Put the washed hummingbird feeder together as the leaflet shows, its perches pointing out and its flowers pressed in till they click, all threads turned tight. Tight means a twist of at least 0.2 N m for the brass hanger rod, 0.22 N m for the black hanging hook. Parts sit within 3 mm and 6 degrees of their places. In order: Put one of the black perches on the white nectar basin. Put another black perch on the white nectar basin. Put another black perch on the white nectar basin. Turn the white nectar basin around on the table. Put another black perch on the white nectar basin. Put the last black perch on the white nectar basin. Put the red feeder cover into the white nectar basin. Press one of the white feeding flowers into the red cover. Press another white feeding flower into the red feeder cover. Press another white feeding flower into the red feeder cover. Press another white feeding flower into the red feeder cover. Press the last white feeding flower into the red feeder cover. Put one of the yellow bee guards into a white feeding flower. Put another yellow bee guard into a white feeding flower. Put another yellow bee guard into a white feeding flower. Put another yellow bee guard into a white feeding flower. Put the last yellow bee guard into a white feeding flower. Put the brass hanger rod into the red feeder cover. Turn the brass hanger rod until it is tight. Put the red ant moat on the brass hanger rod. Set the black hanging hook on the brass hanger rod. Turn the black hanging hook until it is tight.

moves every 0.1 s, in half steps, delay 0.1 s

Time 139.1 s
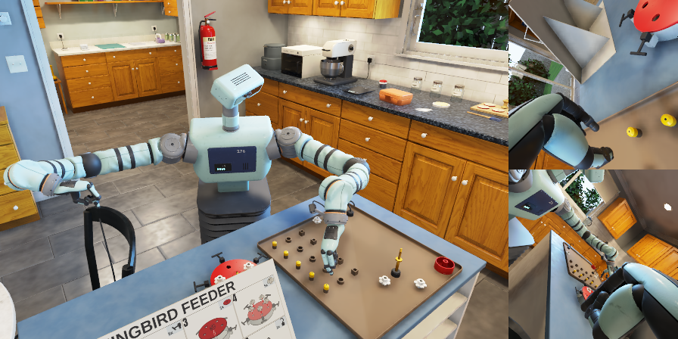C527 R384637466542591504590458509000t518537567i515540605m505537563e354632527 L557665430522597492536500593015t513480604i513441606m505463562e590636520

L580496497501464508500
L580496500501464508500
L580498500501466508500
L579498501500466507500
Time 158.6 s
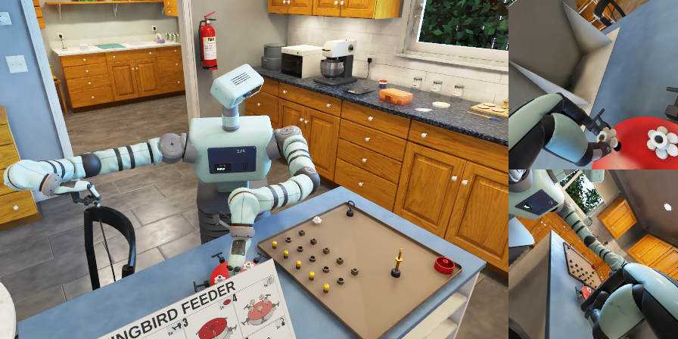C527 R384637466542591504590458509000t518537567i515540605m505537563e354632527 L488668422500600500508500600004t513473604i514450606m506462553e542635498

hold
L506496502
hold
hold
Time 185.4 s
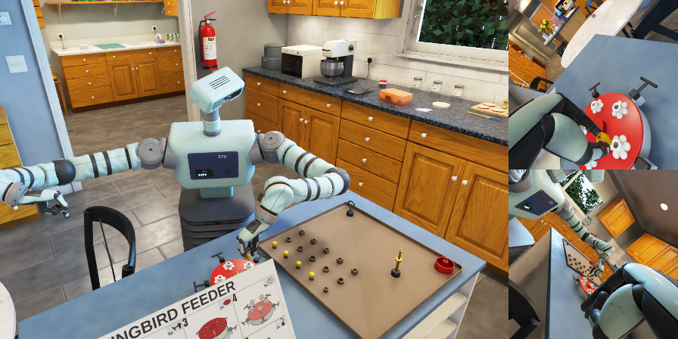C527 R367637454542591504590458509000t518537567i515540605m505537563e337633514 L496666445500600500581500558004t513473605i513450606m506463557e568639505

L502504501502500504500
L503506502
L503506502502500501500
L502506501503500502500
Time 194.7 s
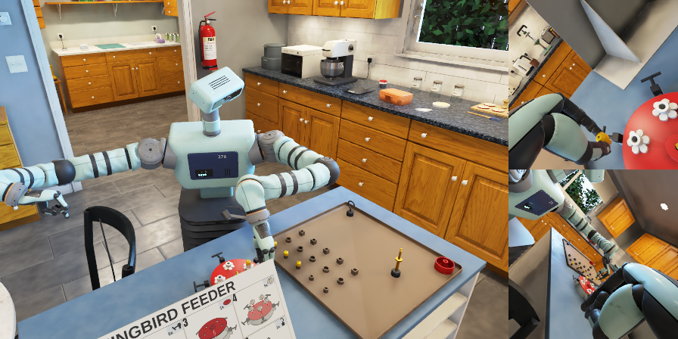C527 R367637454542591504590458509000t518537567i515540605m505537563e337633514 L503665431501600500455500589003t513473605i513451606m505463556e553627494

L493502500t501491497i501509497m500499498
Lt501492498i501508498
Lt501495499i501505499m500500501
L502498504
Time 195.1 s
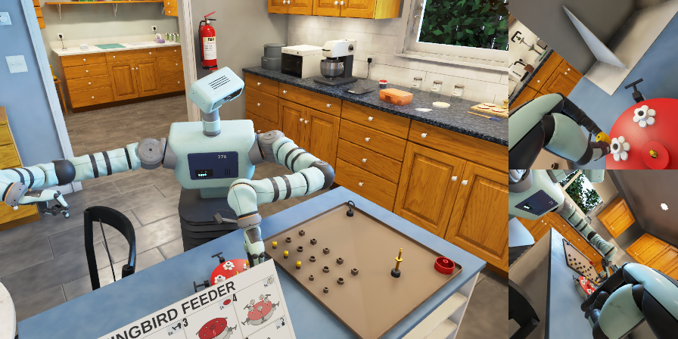C527 R367637454542591504590458509000t518537567i515540605m505537563e337633514 L500666430500600500457500590004t513473605i513451606m505462554e552627494

L502502504m500501502
L504504505m500501502
L504504505497500500500
L504506505
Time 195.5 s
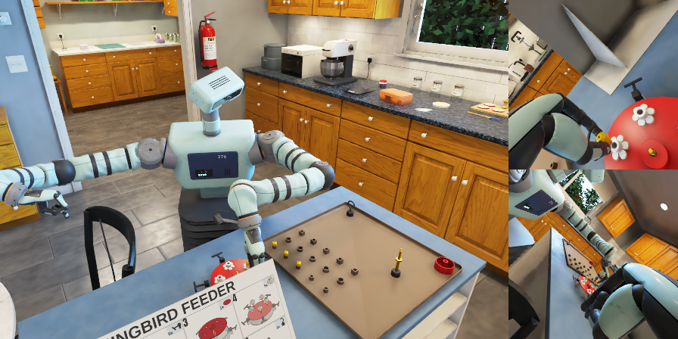C527 R367637454542591504590457509000t518537567i515540605m505537563e337633514 L500667431500600500457500590004t513473605i513451606m505463556e553628494

L504506505
L503506502499500502500
L502506501
L500504503
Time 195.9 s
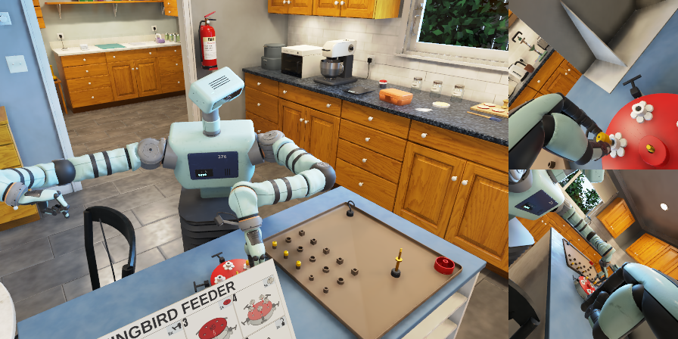C527 R367637454542591504590458509000t518537567i515540605m505537563e337633514 L500669431500600499457501590004t513473605i513451606m505464557e554629495

L500502503
L502504504
L502506504
L502506501
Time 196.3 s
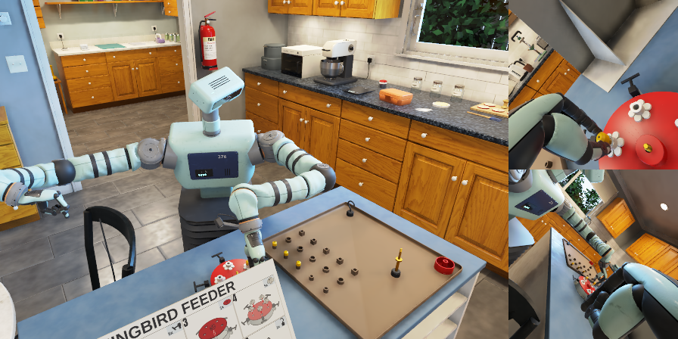C527 R367637454542591504590458509000t518537567i515540605m505537563e337633514 L500671431499600499457501590003t513473605i513451606m505464557e554630495

L502508501
L502508504
L502504504
hold
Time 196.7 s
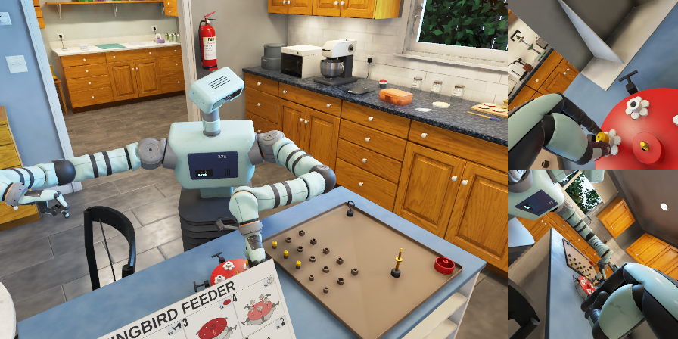C527 R367637454542591504590458509000t518537567i515540605m505537563e337632514 L500673431499600498457501590003t513473605i513451606m505464557e554631495

Lt501494498i501507497
L502502501t501493498i501508497
Lt501492498i501509497m500499499
Lt501491497m500500498
Lt500493498i501507498
L500498503t500498499i500502499m500501500
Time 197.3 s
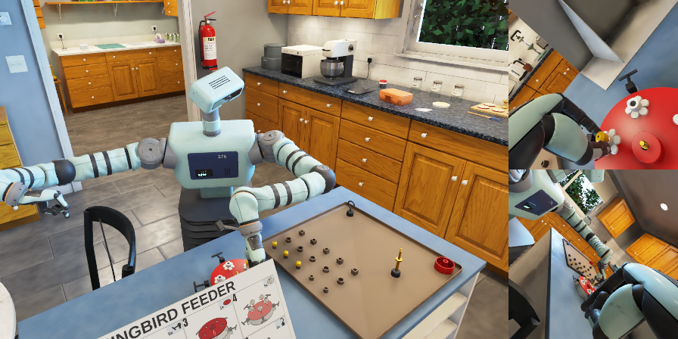C527 R367637454542591504590458509000t518537567i515540605m505537563e337633514 L500673431499600498457501590003t513473604i513451606m505463555e554631495

Lt500501500i500499500m500500501
Lt500502500i500499500
L502494504t500502500i500498500m500500501
L502482504t501503500i500498500
L502470504498502499500t500505500i499493500m500500501
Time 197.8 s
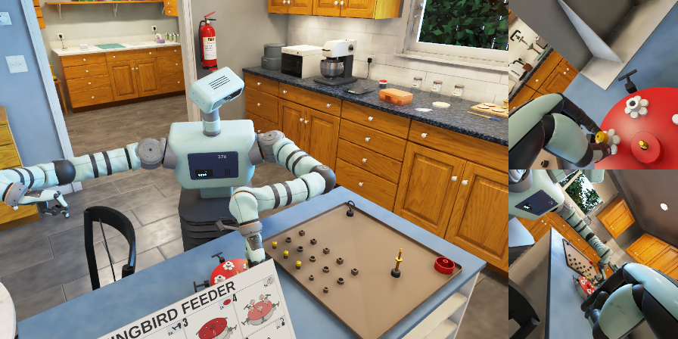C527 R367637454542591504590458509000t518537567i515540605m505537563e337633514 L500672431499600499457501590007t513476604i513449606m505463556e554631495

L504468511498512499500t500504500m500501503
L508472519500524500500i500495500
L513480527500530500500m500501503
L515486534500534500500m500500502
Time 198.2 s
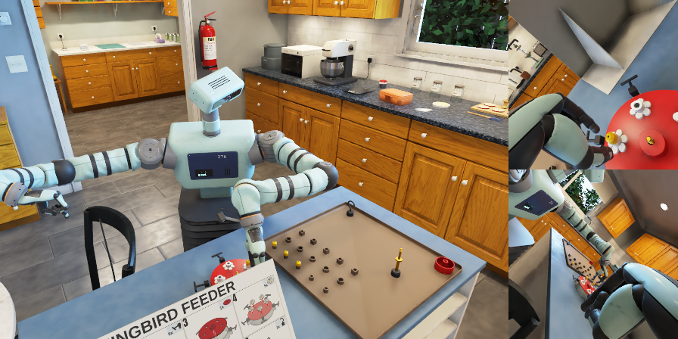C527 R367637454542590504590457509000t518537567i515540605m505537563e337633514 L501666434500600498469502595013t513480604i513443606m506464559e559629498

L515492536502536501500m500500502
L515496536502536501500
L513496537500534500500m500499501
L513496537501534498500
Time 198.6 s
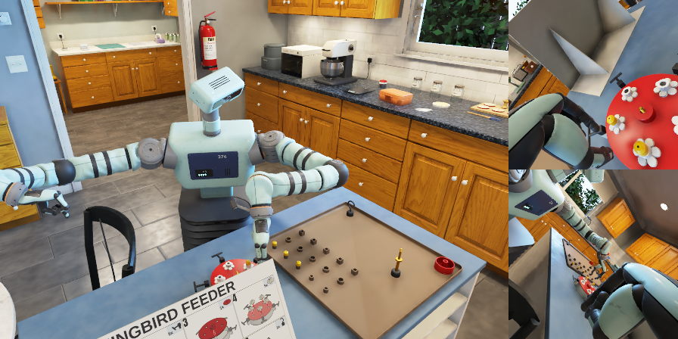C527 R367637454542590504590457509000t518537567i515540605m505537563e337633514 L504665441499600498495502600014t513480604i513442606m506465561e569631505

L514496535501536498500m500499501
L514498535502536501500
L515498536502534501500
L515498536500534500500
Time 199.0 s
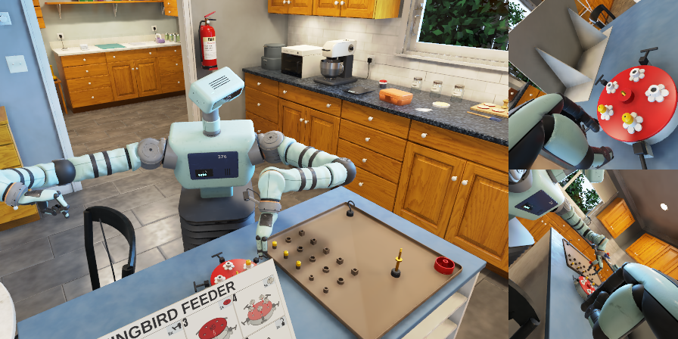C527 R367637454542590504590457509000t518537567i515540605m505537563e337633514 L507665449499600499523501597014t513480604i513442606m506464562e577632512

L513498537500536500500
L514500535502536501500
L514500535503534500500
L515500536501534498500
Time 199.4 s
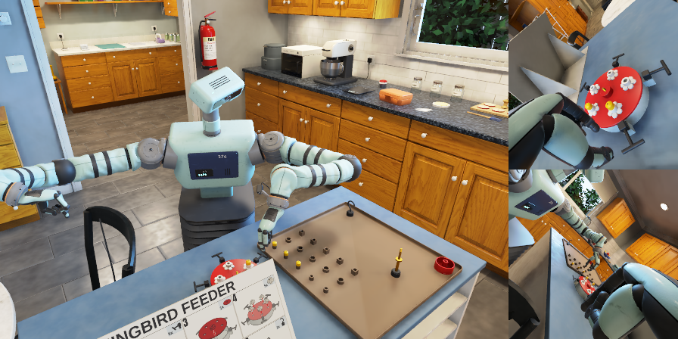C527 R367637454542591504590457509000t518537567i515540605m505537563e337633514 L510666458499600499551501586014t513480604i513442606m506463562e582633520

L513502537500536500500
L513502537500536500500
L514502535501536498500
L514504535503536500500
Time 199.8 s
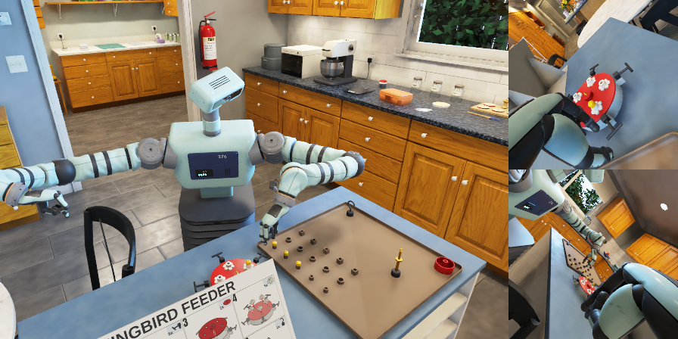C527 R367637454542591504590457509000t518537567i515540605m505537563e337633514 L512666464500600499570501572014t513480604i513442606m506463562e587633527

L514506535502534501500
L514508535500534500500
L512510534500536500500
L512512531501536498500
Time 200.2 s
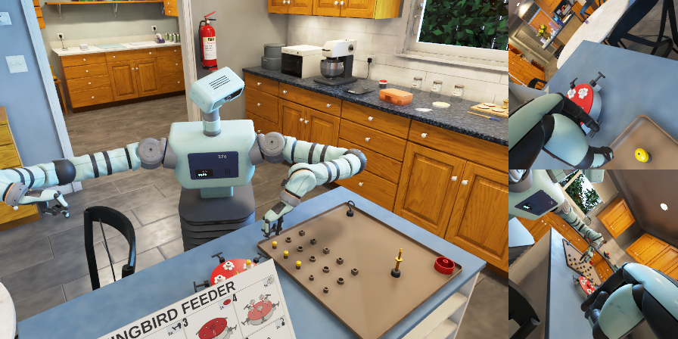C527 R367637454542591504590457509000t518537567i515540605m505537563e337633514 L515668472499600499586501550014t513480604i513442606m506463562e589634532

L510520527501536498500
L507524520500532500500
L504516511500520500500
hold
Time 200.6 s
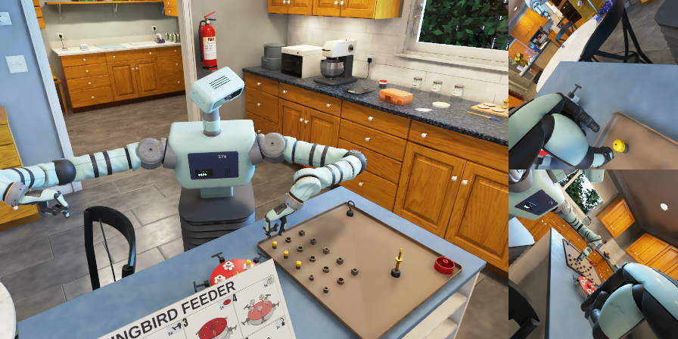C527 R367637454542591504590458509000t518537567i515540605m505537563e337633514 L516673477499600499596501527014t513480604i513442606m506463562e590637534

hold
hold
L502514501501500498500
L500530500
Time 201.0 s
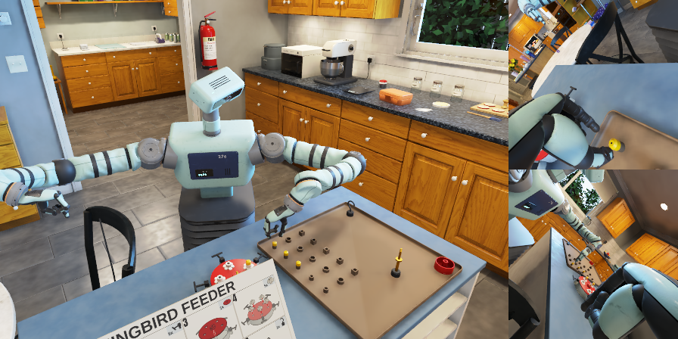C527 R367637454542591504590458509000t518537567i515540605m505537563e337633514 L517675477500600500597500526014t513480604i513442606m506463562e589638533

L500532500
L502524501
L500512503
hold
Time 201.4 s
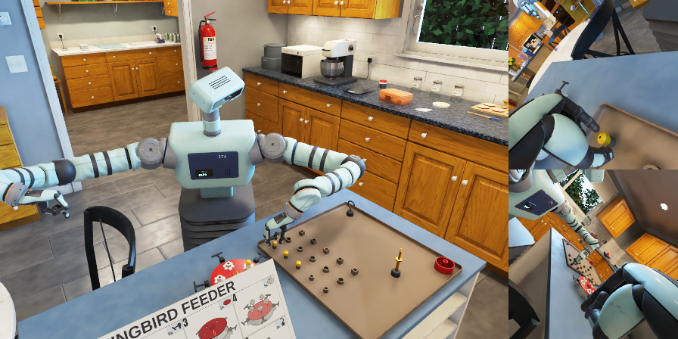C527 R367637454542591504590458509000t518537567i515540605m505537563e337633514 L516681477500600500597500526014t513480604i513442606m506463562e589641533

hold
L502498501
Lt500497500i500504500
Lt500495500i500506500
Lt500495500i500506500
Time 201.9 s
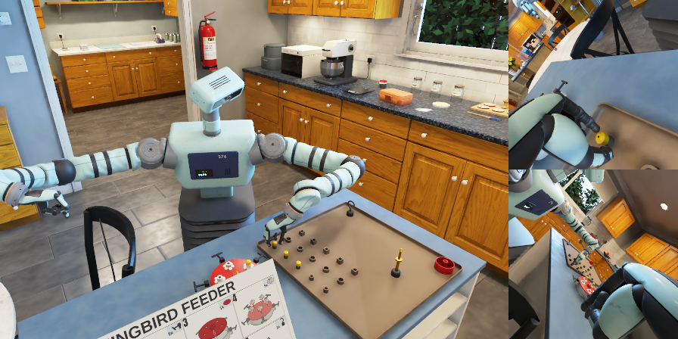C527 R367637454542591504590458509000t518537567i515540605m505537563e337633514 L516681477500600500597500526011t513478604i513445606m506463562e589641533

Lt500495500i500507500
Lt500496500i501507500
Lt500496500i501507500
Lt500498499i501505498
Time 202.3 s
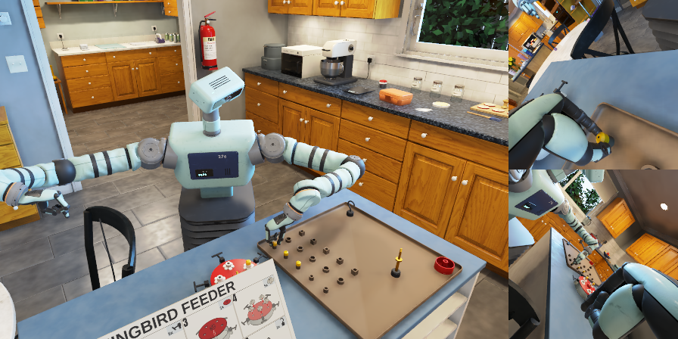C527 R367637454542591504590458509000t518537567i515540605m505537563e337633514 L516681476500600500597500526004t513474605i513450607m506463562e589641533

Lt500494498i501508497m500500499
Lt501491497i502510495m500500497
hold
Lt501490497i502511496m500500497
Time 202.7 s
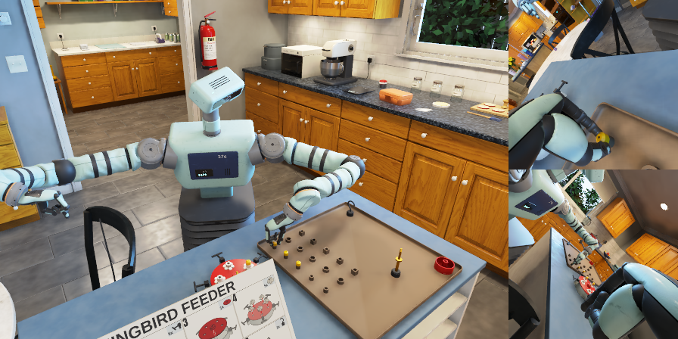C527 R367637454542591504590458509000t518537567i515540605m505537563e337633514 L516681476500600500597500526003t513473604i514451605m506463560e589641533

Lm500500497
hold
L500494503t501491498i501511497m500500497
L500484503
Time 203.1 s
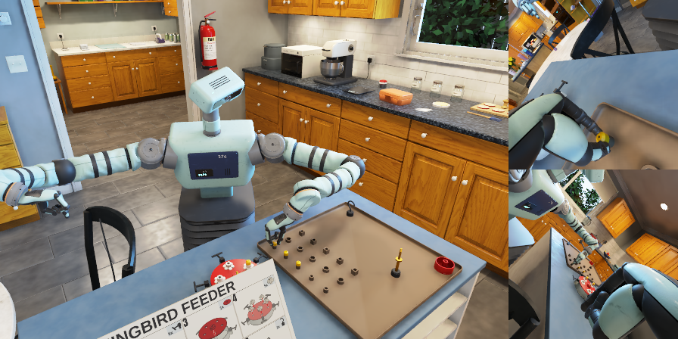C527 R367637454542591504590458509000t518537567i515540605m505537563e337633514 L516680477500600500597500526003t513473604i514451606m506463557e589641533

L502470501
L498460499501496498500m500500498
L490454493500492500500
L471450479502488501500
